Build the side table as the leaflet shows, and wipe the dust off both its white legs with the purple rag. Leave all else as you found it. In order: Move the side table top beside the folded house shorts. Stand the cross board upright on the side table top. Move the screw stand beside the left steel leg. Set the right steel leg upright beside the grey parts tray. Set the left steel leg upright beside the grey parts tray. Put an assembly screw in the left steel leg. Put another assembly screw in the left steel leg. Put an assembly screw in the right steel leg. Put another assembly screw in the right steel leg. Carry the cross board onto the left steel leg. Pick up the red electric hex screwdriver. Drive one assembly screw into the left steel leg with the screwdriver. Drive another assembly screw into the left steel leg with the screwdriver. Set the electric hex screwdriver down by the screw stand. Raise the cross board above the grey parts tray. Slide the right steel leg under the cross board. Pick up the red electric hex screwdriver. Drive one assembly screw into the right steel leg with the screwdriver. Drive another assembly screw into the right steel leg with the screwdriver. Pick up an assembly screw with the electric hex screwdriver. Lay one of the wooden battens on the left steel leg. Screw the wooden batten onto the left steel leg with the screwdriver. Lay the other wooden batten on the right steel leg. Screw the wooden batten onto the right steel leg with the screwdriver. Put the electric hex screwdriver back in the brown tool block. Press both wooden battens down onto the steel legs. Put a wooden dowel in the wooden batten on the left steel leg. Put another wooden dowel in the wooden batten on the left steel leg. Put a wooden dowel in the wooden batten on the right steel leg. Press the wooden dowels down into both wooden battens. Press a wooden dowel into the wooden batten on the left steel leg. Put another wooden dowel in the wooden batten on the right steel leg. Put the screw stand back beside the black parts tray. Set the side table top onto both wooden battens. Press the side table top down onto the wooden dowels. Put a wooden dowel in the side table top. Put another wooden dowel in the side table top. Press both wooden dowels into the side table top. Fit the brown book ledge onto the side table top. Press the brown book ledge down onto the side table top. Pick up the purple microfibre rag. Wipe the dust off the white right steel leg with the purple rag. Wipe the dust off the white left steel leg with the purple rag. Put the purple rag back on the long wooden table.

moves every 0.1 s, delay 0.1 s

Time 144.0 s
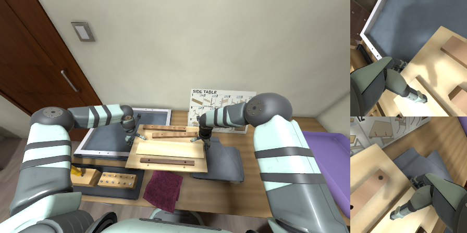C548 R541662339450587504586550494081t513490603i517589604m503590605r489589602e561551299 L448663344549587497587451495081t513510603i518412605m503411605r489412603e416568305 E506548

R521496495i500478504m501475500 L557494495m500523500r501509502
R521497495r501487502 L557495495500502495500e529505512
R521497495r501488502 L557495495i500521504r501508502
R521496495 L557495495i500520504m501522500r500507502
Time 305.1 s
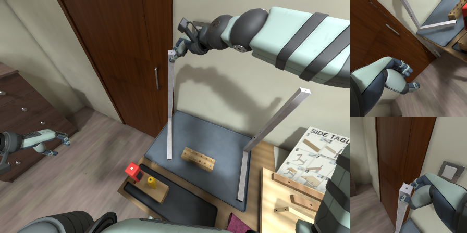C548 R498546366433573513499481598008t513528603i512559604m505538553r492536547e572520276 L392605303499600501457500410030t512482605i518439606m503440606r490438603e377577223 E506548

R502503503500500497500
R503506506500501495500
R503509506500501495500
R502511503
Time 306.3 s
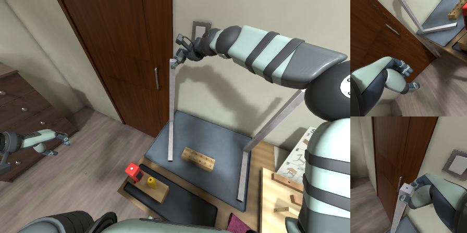C548 R499559378439579510498486599008t514528603i512559604m505538553r492536547e564527285 L392605303500600501457500410030t512482605i518439606m503440606r490438603e378577223 E506548

R502507509
R501506508
R501505506499500501500t504538477i513450463
R502502503
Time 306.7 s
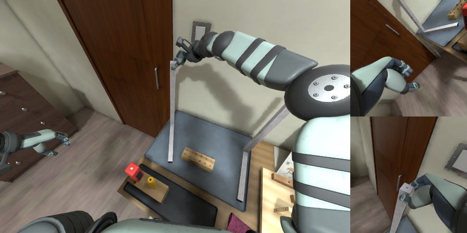C548 R499563384439579507498489599008t515528603i512559604m505538553r492536547e561532290 L392605303499600501457500410030t512482605i518439606m503440606r490438603e377577223 E506548

R502500500
hold
hold
hold
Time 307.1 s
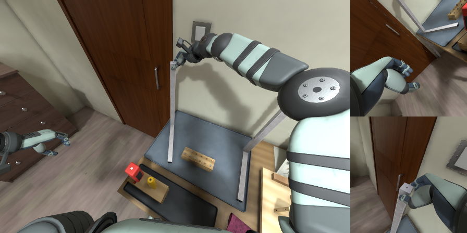C548 R499564385439579507498490599008t515528603i512559604m505538553r492536547e560532290 L392605303499600501457500410030t512482605i518439606m503440606r490438603e377577223 E506548

hold
Rt503537477
hold
hold
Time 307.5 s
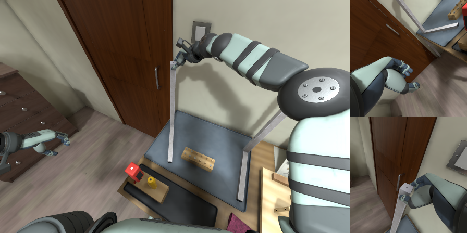C548 R499564385439579507498490599008t515528603i512559604m505538553r492536547e560532290 L392605303500600501457500410030t512482605i518439606m503440606r490438603e377577223 E506548

hold
hold
R501499499
Rt502537477
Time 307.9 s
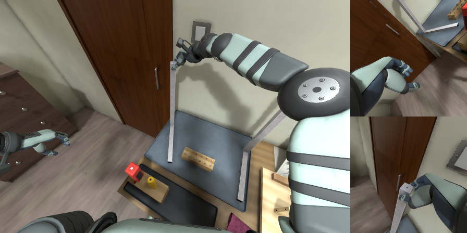C548 R499564385439579507498490599008t515528603i512559604m505538553r492536547e560532290 L392605303499600501457500410030t512482605i518439606m503440606r490438603e377577223 E506548

hold
hold
hold
Ri512449462
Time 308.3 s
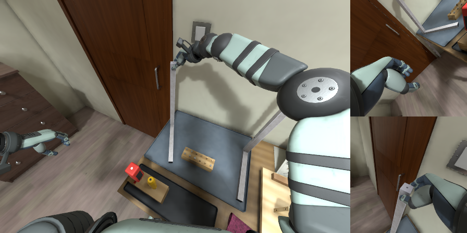C548 R499564385439579507498490599008t514528603i512559604m505538553r492536547e560532290 L392605303499600501457500410030t512482605i518439606m503440606r490438603e377577223 E506548

R501499499
hold
hold
hold
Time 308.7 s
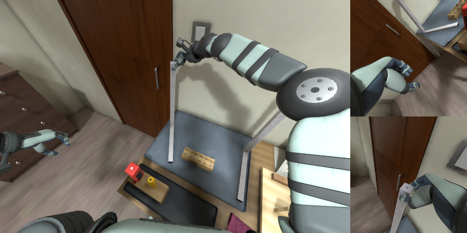C548 R499564385439579507498490599008t514528603i512559604m505538553r492536547e560532291 L392605303500600501457500410030t512482605i518439606m503440606r490438603e377577223 E506548

Rt502536478
hold
hold
hold
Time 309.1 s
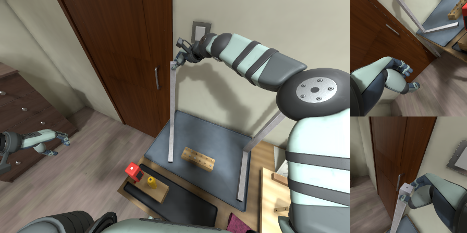C548 R499564385439579507498490599008t514528603i512559604m505538553r492536547e560532291 L392605303499600501457500410030t512482605i518439606m503440606r490438603e377577223 E506548

hold
hold
hold
hold
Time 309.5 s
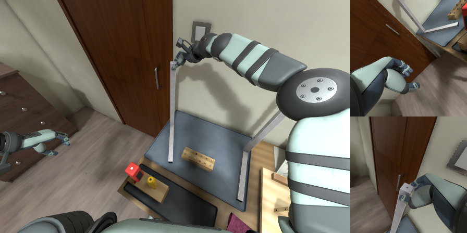C548 R499564385439579507498490599008t514528603i512559604m505538553r492536547e560532291 L392605303499600501457500410030t512482605i518439606m503440606r490438603e377577223 E506548

Rt501536478
hold
hold
R502499499501500500500
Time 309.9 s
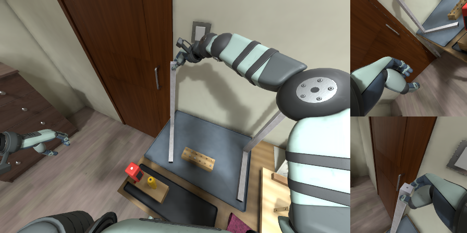C548 R499564385439579507498490599008t513528603i512560604m505538553r492536547e560532291 L392605303499600501457500410030t512482605i518439606m503440606r490438603e377577223 E506548

hold
R501499499
hold
hold
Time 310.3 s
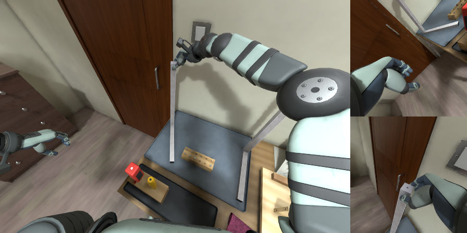C548 R499564385439579507498490599008t513528603i512560604m505538553r492536547e560532291 L392605303499600501457500410030t512482605i518439606m503440606r490438603e377577223 E506548

hold
hold
hold
hold
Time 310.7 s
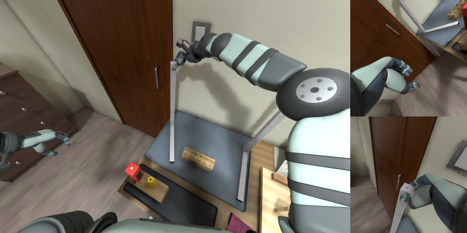C548 R499564385439579507498490599008t513528603i512560604m505538553r492536547e560532291 L392605303500600501457500410030t512482605i518439606m503440606r490438603e377577223 E506548

hold
Rt501536479i511448461
hold
hold
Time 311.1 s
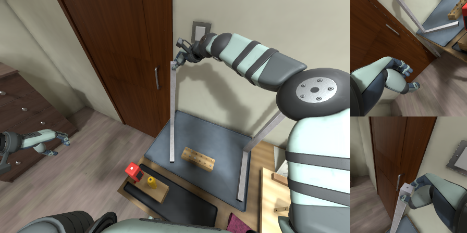C548 R499564385439579507498490599008t513528603i512560604m505538553r492536547e560532291 L392605303499600501457500410030t512482605i518439606m503440606r490438603e377577223 E506548

hold
hold
hold
hold
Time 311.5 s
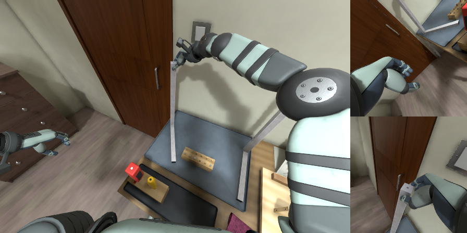C548 R499564385439579507498490599008t512528603i512560604m505538553r492536547e560532291 L392605303499600501457500410030t512482605i518439606m503440606r490438603e377577223 E506548

hold
hold
hold
hold
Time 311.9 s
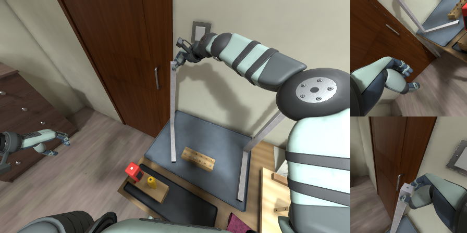C548 R499564385439579507498490599008t512528603i512560604m505538553r492536547e560532291 L392605303499600501457500410030t512482605i518439606m503440606r490438603e377577223 E506548

hold
hold
hold
hold
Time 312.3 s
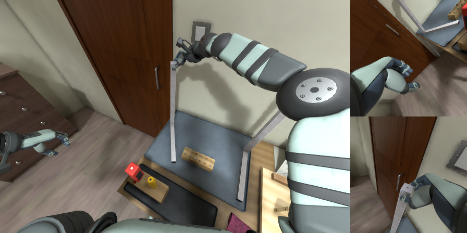C548 R499564385439579507498490599008t512528603i512560604m505538553r492536547e560532291 L392605303500600501457500410030t512482605i518439606m503440606r490438603e377577223 E506548

hold
hold
hold
hold
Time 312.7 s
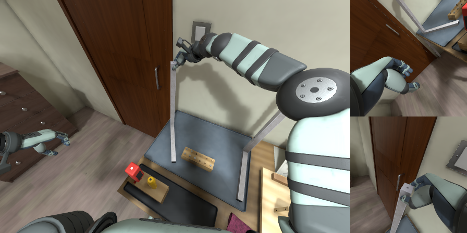C548 R499564385439579507498490599008t512528603i512560604m505538553r492536547e560532291 L392605303499600501457500410030t512482605i518439606m503440606r490438603e377577223 E506548

hold
hold
hold
hold
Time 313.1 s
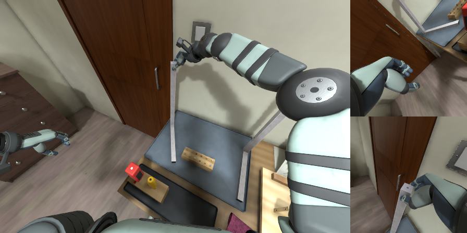C548 R499564385439579507498490599008t512528603i512560604m505538553r492536547e560532291 L392605303500600501457500410030t512482605i518439606m503440606r490438603e377577223 E506548

hold
hold
hold
hold
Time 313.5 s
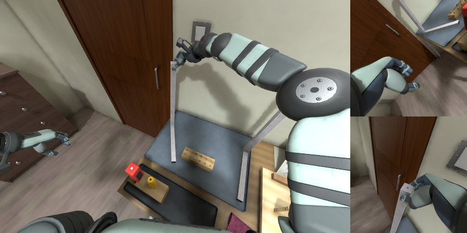C548 R499564385439579507498490599008t512528603i512560604m505538553r492536547e560532291 L392605303500600501457500410030t512482605i518439606m503440606r490438603e377577223 E506548

hold
hold
hold
hold
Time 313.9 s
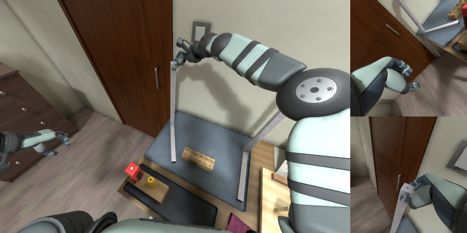C548 R499564385439579507498490599008t512528603i512560604m505538553r492536547e560532291 L392605303500600501457500410030t512482605i518439606m503440606r490438603e377577223 E506548

hold
hold
hold
hold
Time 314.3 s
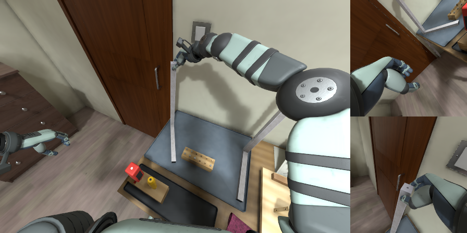C548 R499564385439579507498490599008t512528603i512560604m505538553r492536547e560532291 L392605303499600501457500410030t512482605i518439606m503440606r490438603e377577223 E506548

R501499498
R501498496
R501495493502500500500
R501493490503501500500t502534480i511447460
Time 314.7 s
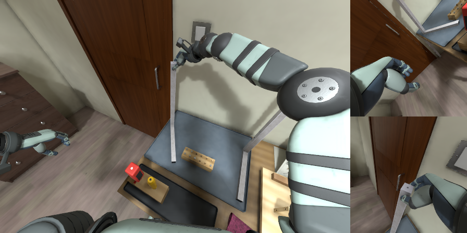C548 R499564384439579507498490599007t512529603i512561605m505538553r492536547e561531289 L392605303500600501457500410030t512482605i518439606m503440606r490438603e377577223 E506548

R501492493504502500500
R501494499503503499500
R501497506501503499500
R501500510500503498500
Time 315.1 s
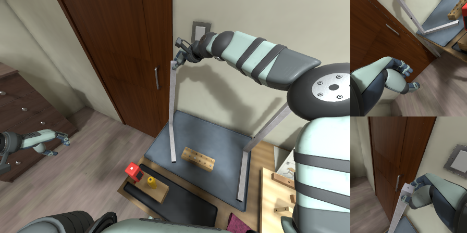C548 R499562383440580511501487599007t511530603i512561605m505538553r492536547e560530289 L392605303499600501457500410030t512482605i518439606m503440606r490438603e377577223 E506548

R501503511500502499500
R501504509499501500500
R502503504
R502502501
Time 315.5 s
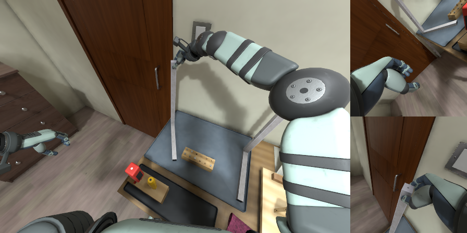C548 R499563388442581510503490599007t511530603i512561605m505538553r492536547e556533291 L392605303499600501457500410030t512482605i518439606m503440606r490438603e378577223 E506548

Rt505533481
hold
hold
hold
